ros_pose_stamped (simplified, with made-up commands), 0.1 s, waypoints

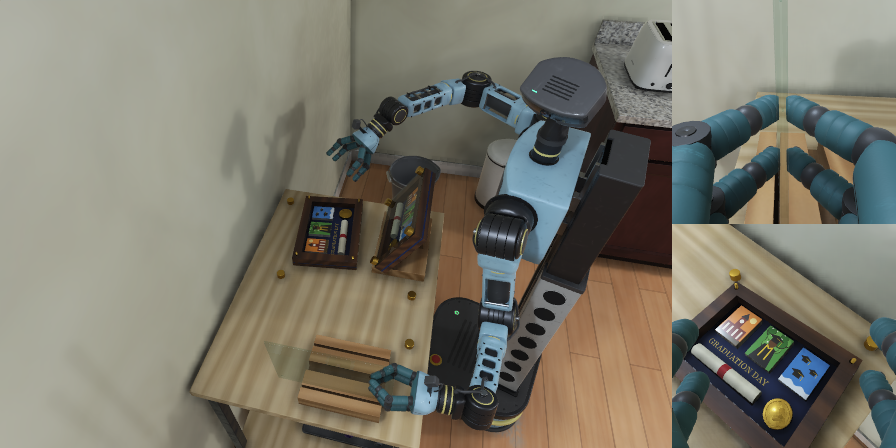R 578 63 230, 39 72 -57, 88 -48 0, 100, tips 19 -58 131, 19 58 131, -19 58 131, -19 -58 131. L 198 599 149, 96 27 0, 27 -96 4, 0, tips 19 5 130, 19 -8 130, -19 -7 131, -19 6 130. Base. Camera 54 982 1089, 35 -59 -73, -87 -50 -2
right_pose: {position: {x: 0.5778, y: 0.0634, z: 0.2295}, orientation: {x: -0.762, y: -0.453, z: -0.397, w: 0.236}}
right_gripper: {position: 0.0995}
right_thumb: {thumb_x: 0.0186, thumb_y: -0.0577, thumb_z: 0.1315}
right_index: {index_x: 0.0186, index_y: 0.0580, index_z: 0.1310}
right_middle: {middle_x: -0.0186, middle_y: 0.0579, middle_z: 0.1312}
right_ring: {ring_x: -0.0186, ring_y: -0.0576, ring_z: 0.1309}
left_pose: {position: {x: 0.1976, y: 0.5987, z: 0.1490}, orientation: {x: -0.700, y: -0.110, z: -0.701, w: 0.080}}
left_gripper: {position: 0.0000}
left_thumb: {thumb_x: 0.0186, thumb_y: 0.0054, thumb_z: 0.1297}
left_index: {index_x: 0.0186, index_y: -0.0075, index_z: 0.1304}
left_middle: {middle_x: -0.0186, middle_y: -0.0067, middle_z: 0.1305}
left_ring: {ring_x: -0.0186, ring_y: 0.0062, ring_z: 0.1302}
base: {forward: 0.0000, left: 0.0000, turn_left: 0.000}

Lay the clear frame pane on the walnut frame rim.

right_pose: {position: {x: 0.5780, y: 0.0630, z: 0.2292}, orientation: {x: -0.763, y: -0.451, z: -0.398, w: 0.236}}
right_gripper: {position: 0.0984}
right_thumb: {thumb_x: 0.0186, thumb_y: -0.0575, thumb_z: 0.1310}
right_index: {index_x: 0.0186, index_y: 0.0577, index_z: 0.1310}
right_middle: {middle_x: -0.0186, middle_y: 0.0580, middle_z: 0.1309}
right_ring: {ring_x: -0.0186, ring_y: -0.0579, ring_z: 0.1308}
left_pose: {position: {x: 0.2676, y: 0.5346, z: 0.1890}, orientation: {x: -0.695, y: -0.070, z: -0.709, w: -0.100}}
left_thumb: {thumb_x: 0.0186, thumb_y: -0.0227, thumb_z: 0.1093}
left_index: {index_x: 0.0186, index_y: 0.0336, index_z: 0.0941}
left_middle: {middle_x: -0.0186, middle_y: 0.0351, middle_z: 0.0927}
left_ring: {ring_x: -0.0186, ring_y: -0.0345, ring_z: 0.0934}
base: {forward: -0.0001, left: -0.0002, turn_left: 0.000}
